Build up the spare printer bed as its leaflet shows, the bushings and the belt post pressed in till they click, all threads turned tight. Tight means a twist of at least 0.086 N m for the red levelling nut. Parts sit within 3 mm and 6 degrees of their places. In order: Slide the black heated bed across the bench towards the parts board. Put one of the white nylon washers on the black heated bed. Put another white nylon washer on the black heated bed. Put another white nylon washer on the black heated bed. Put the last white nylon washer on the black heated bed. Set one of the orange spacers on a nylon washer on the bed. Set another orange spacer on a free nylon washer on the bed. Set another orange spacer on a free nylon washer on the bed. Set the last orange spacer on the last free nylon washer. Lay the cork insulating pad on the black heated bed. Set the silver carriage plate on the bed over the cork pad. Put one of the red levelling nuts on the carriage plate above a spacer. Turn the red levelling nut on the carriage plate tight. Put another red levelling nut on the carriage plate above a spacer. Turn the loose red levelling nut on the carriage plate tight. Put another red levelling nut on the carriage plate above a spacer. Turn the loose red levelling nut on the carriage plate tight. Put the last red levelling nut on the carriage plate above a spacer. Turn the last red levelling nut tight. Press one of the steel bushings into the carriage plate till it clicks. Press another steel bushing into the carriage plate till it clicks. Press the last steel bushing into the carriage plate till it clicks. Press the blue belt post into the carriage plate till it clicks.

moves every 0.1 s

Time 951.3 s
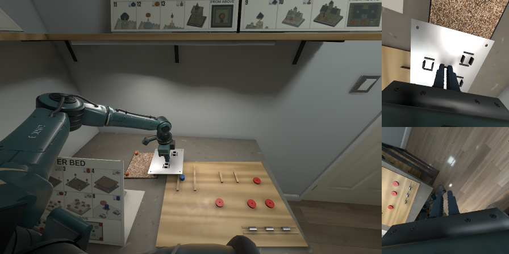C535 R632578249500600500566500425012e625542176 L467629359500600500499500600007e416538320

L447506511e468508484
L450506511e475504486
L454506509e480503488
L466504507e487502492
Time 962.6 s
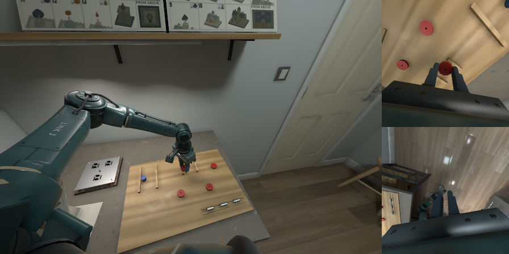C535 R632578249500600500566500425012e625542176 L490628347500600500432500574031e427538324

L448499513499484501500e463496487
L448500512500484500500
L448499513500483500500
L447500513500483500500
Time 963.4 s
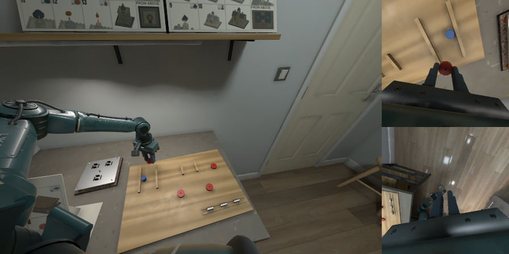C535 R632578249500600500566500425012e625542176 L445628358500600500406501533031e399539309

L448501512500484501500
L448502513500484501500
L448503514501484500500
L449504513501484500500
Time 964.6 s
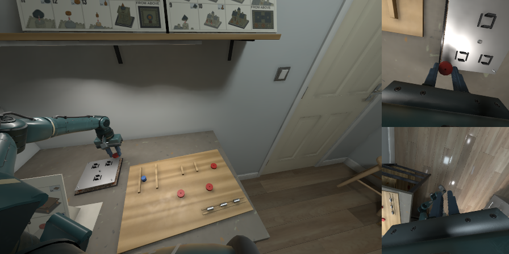C535 R632578249500600500566500425012e625542176 L397632369500600500402500481031e391543302

hold
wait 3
L500504502
L500508502
L500509502
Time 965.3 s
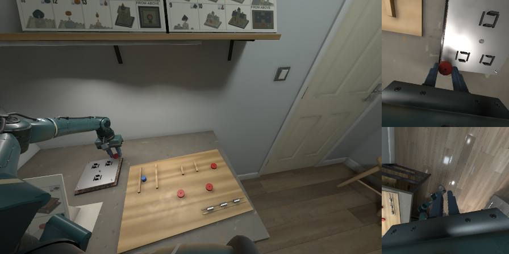C535 R632578249500600500566500425012e625542176 L397634369500600500402500481031e392544303

L500507501
L500506500
L500506500
L500504500
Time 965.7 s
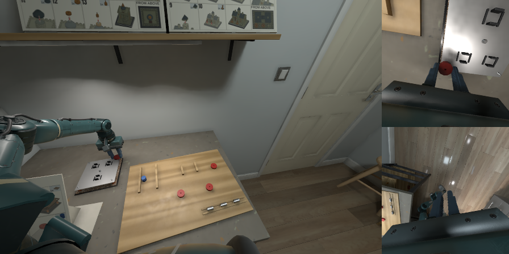C535 R632578249500600500566500425012e625542176 L397636370500600500402500481031e393545304

hold
hold
L500502500500522500500
L500502500500544500500
L500502500500553500500
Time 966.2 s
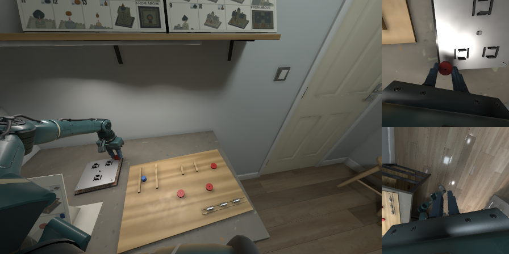C535 R632578249500600500566500425012e625542177 L397636370500600500401500512031e393546304

L500502500499553500500e501500500
L499502500499555500500
L499502500500554500500
L499502500500554499500
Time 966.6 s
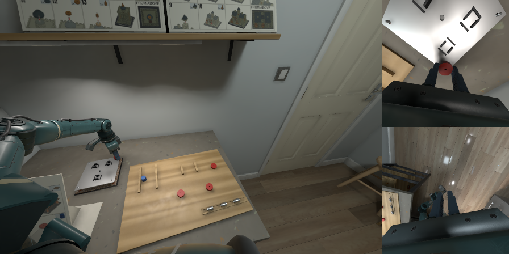C535 R632578249500600500566500425012e625542177 L397636370500600500438500578031e392546303

L499502501500554500500e501500501
L499502501500555500500
L499502501500554500500
L499502501500554500500
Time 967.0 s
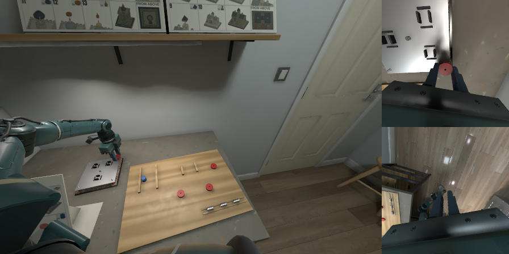C535 R632579249500600500566500425012e625542176 L397637370500600500512500599030e393547303

L499502501500554500500
L499502501500554500500e500501500
L500502501500554500500
L500501501500555500500
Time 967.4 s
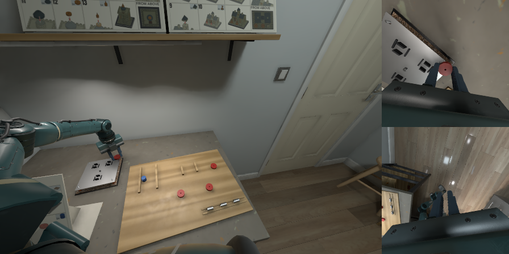C535 R632579249500600500566500425012e625542177 L396636370500600500578500563030e392548303

L500501501500551499500e500500500
L500501501500532500500
L500501501500512500500
hold
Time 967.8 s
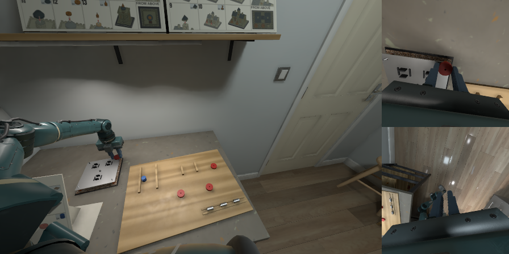C535 R632578249500600500566500425012e625542176 L396636370500600500598500519030e392548303

hold
L500501500500497500510
L500501500500478500500
L500501500500458500500
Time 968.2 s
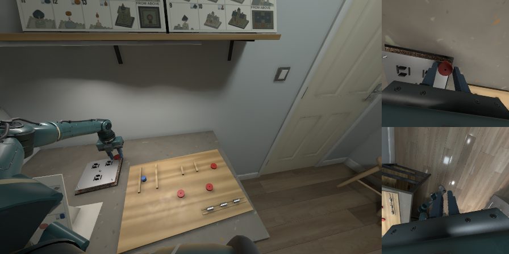C535 R632578249500600500566500425012e625542176 L396637370500600500595500531040e392548303

L500500500500448500500
L500500500500446500500e502497503
L500500500500445500500
L500499501501445500500
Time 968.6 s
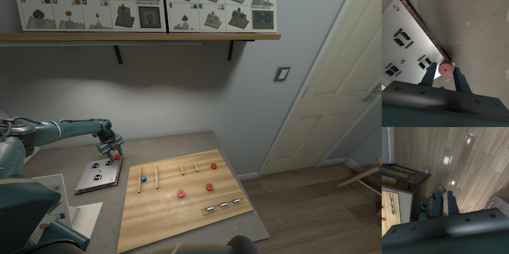C535 R632578249500600500566500425012e625542176 L397637370500600500546500589040e393547303

L500500500501445501500
L500500500500445501500
L500500500500446500500e502496503
L500500500500446500500
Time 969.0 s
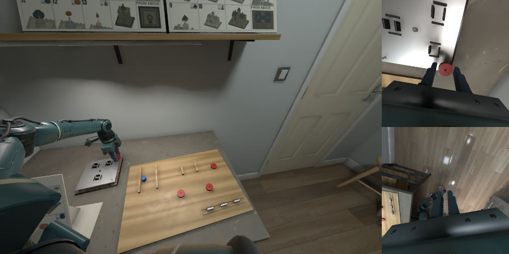C535 R632578249500600500566500425012e625542176 L396637370500600500468500595040e393547303

L500499500500446500500
L500500499500445500500
L500500500500445500500
L500500500500446500500
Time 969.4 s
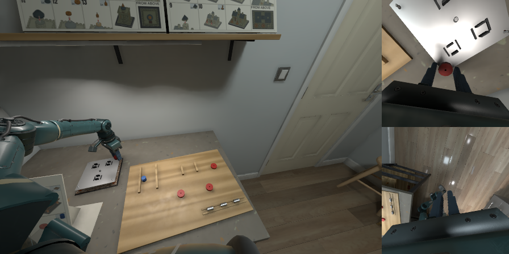C535 R632578249500600500566500425012e625542176 L397637370500600500415500552040e393546303

L500500500500446501500e502495502
L500500500500447501500
L501499500500446500500
L500500500500446500500
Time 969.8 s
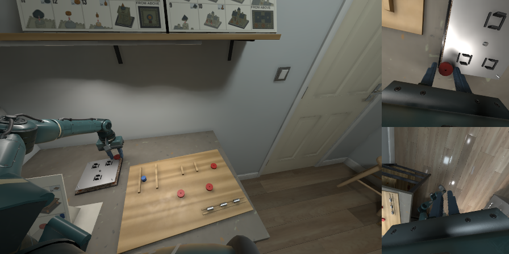C535 R632578249500600500566500425012e625542176 L397636370500600500406500467040e393545304

L499500500501445500500
L500500500501446501500e500498501
L500499500500446500500
L501499500500446500500
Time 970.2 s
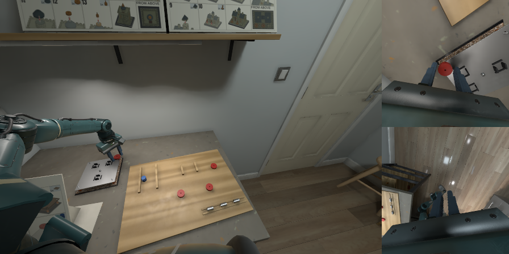C535 R632578249500600500566500425012e625542176 L397636370500600500458500409040e393545304

L500500500500446500500
L500500500500454500484
L500500500500490500500
L500500500500530500500
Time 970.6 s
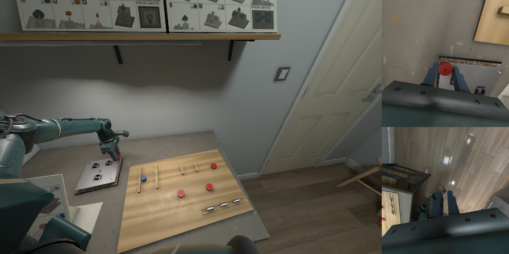C535 R632578249500600500566500425012e625542176 L397636370500600500511500401032e393545304

L500500500500550500500
L500500500500554500500
L500500500500555500500e500500501
L500500500500555500492
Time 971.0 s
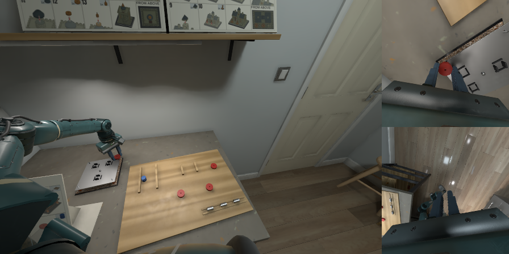C535 R632578249500600500566500425012e625542176 L397636370500600500439500420030e393546303

L500500500500555499500
L500500500499555499500
L500500500499554500500
L500500500500554500500e500500501
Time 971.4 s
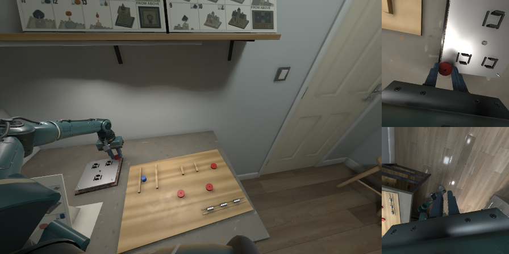C535 R632578249500600500566500425012e625542176 L397636370500600500401500488030e392547303

L500500500500554500500
L500500500499555500500
L500500500499554500500
L500500500499554499500e501499500
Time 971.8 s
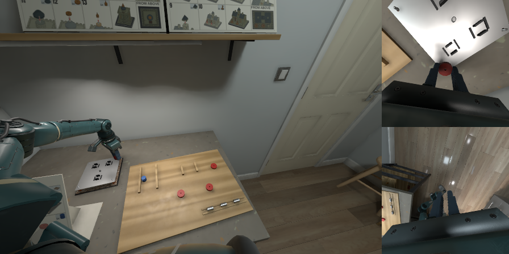C535 R632579249500600500566500425012e625542176 L396636370500600500422500563030e392548303

L500500500499555499500
L501500500499555499500
L501500500499554499500
L501500500499554499500
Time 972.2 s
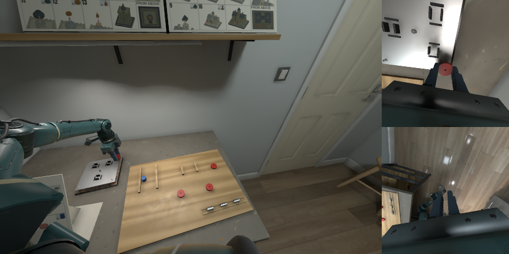C535 R632578249500600500566500425012e625542176 L396636370500600500491500600030e392548303

L501500500499554500500e501499501
L501500500499554500500
L501500499499554500500
L500500499499554500500
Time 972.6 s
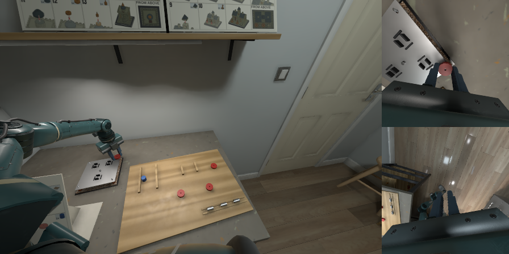C535 R632578249500600500566500425012e626542176 L397636370500600501565500576030e392548302

L500500499499555500500e501500502
L499500500499551500500
L499500500499532500500
hold
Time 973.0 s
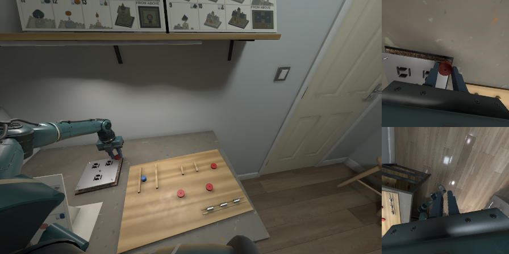C535 R632578249500600500566500425012e625542176 L397636370500600500598500519030e392548302

L499500499499502500500
hold
hold
L499500499500477500510
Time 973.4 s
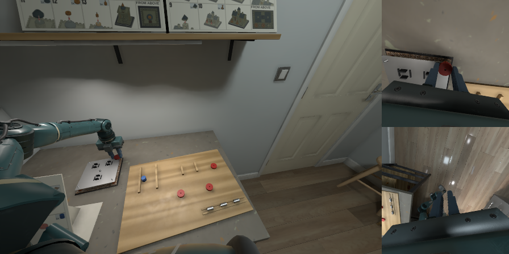C535 R632578249500600500566500425012e625542176 L397636370500600500599500517030e392548302

L500500499500455500500
L500500500500446500500e501498501
L501500500500446500500
L501500501500446500500
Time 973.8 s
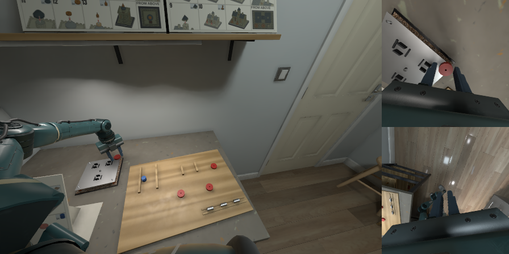C535 R632578249500600500566500425012e625542176 L396636370500600500563500577040e392548302

L500500500500446500500
L500500500500445501500e501498501
L500500500500445501500
L501499500500445500500
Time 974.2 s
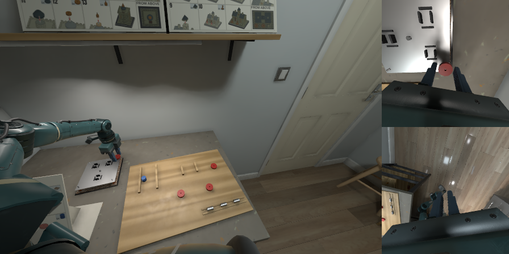C535 R632579249500600500566500425012e625542176 L397636370500600500489500599040e392548303

L500500499500445500500e501497502
L500500499500446500500
L500500501500445500500
L500500500500445500500
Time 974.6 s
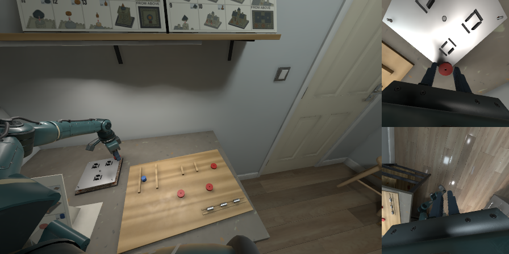C535 R632579249500600500566500425012e625542176 L397636370500600500421500561040e392547303

L500500500500445500500
L500500500500446501500e501498501
L500500500500446501500
L501500500501446500500
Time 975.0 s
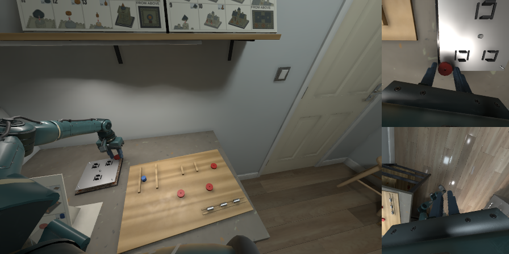C535 R632578249500600500566500425012e625542176 L397636370500600500401500486040e393547303

L500500499501446500500e499497499
L499500500500445500500
L500499501500446500500
L500500500500445500500e501498502
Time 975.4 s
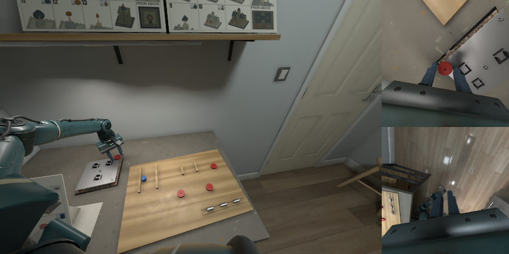C535 R632579249500600500566500425012e625542176 L397636370500600500441500419040e393546303

L500500499500446500500
L500500500500446501500
L500500499500453501484
L500500500500490500500
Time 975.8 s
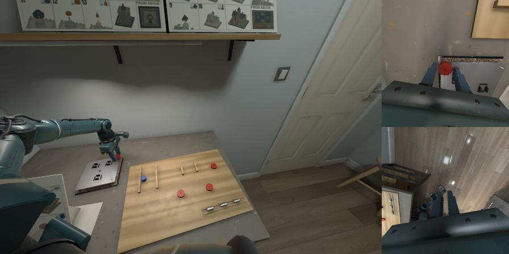C535 R632578249500600500566500425012e625542176 L397636370500600500513500401035e393546304

L500500500500530499500e500499500
L499500500500550500500
L499500500500554500500
L499500500500555500500
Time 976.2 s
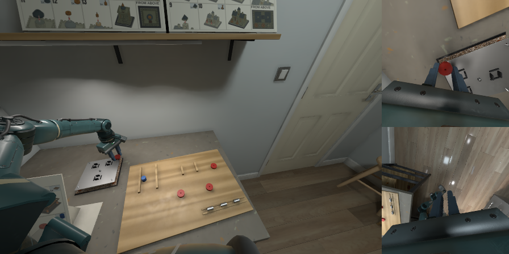C535 R632578249500600500566500425012e625542176 L397636370500600500456500410031e393546303

L500500500500554500490e500501501
L500500500500555500500
L500500500500554500500
L500500500499554500500
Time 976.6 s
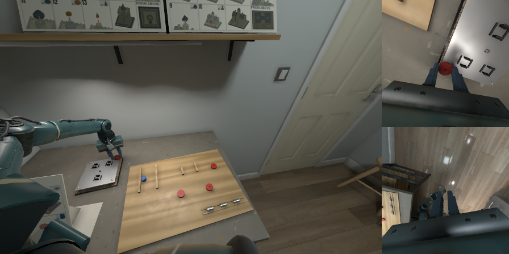C535 R632579249500600500566500425012e625542176 L397636370500600500405500469031e392547303

L500500500499554500500e501499501
L500500500500555499500
L500500500500554499500
L500500500500554500500
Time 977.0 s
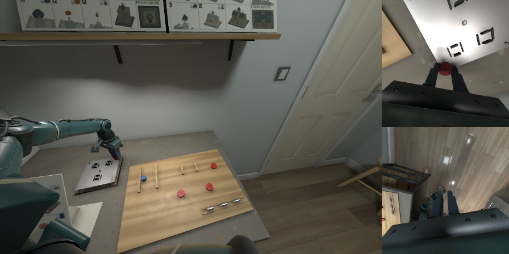C535 R632578249500600500566500425012e625542176 L397636370500600500411500546030e392547303

L500500500499555500500
L500500500499554499500e501500500
L500500500499554499500
L500500500499555500500
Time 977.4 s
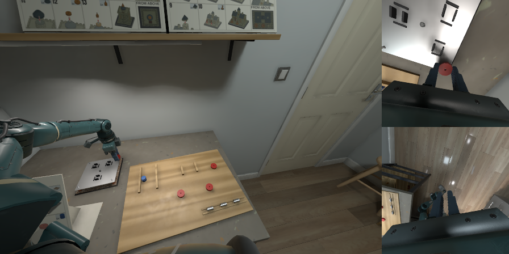C535 R632578249500600500566500425012e625542176 L396636370500600500471500596030e392548302

L500500500499555500500
L500500500499554500500e501500501
L500500500499554500500
L500500500499554500500
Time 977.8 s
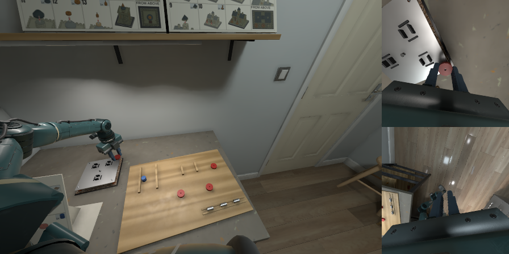C535 R632578249500600500566500425012e625542176 L396636370500600501548500588030e392548302

L500500499499555500500
L500500499499555500500e501498501
L500500499499551500500
L500500499499533500500
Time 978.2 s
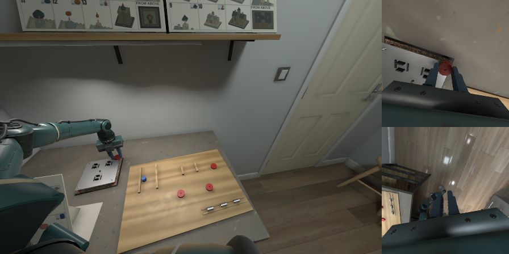C535 R632578249500600500566500425012e625542176 L397636370500600500593500537030e392548302

hold
hold
hold
L500500499500478500510
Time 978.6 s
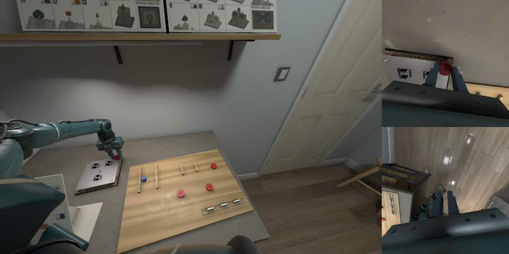C535 R632579249500600500566500425012e625542176 L397636370500600500598500518030e392548302

L500500500500456500500
L500500500500446500500
L500500500500446500500e501498502
L500500500500446500500
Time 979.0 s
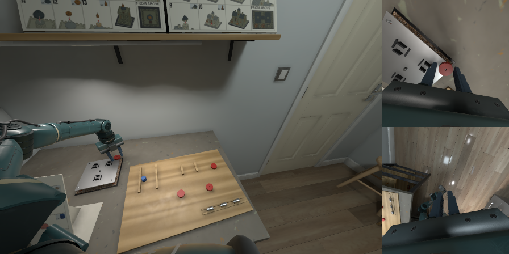C535 R632579249500600500566500425012e625542176 L396637369500600500563500577040e392548302

L501500500500446501500
L500500500500445501500
L500500500500445500500e501498502
L500500500500446500500
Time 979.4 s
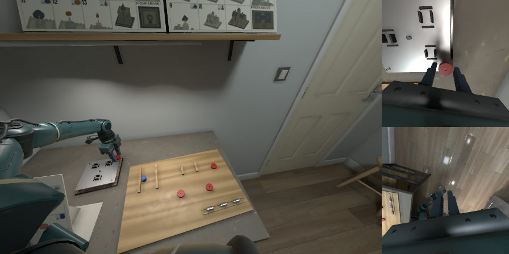C535 R632579249500600500566500425012e625542176 L396637369500600500489500599040e392548302

L501499500500445500500
L500499500500446500500
L499500500500446500500e501497501
L500500500500446501500
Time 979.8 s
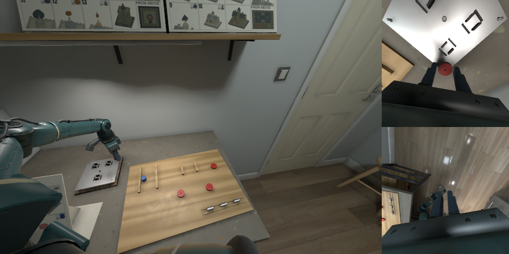C535 R632578249500600500566500425012e625542176 L396636369500600500421500561040e392547303

L501500500500446501500
L501500500500446500500
L499500500501445500500
L499500500500446500500e501496501
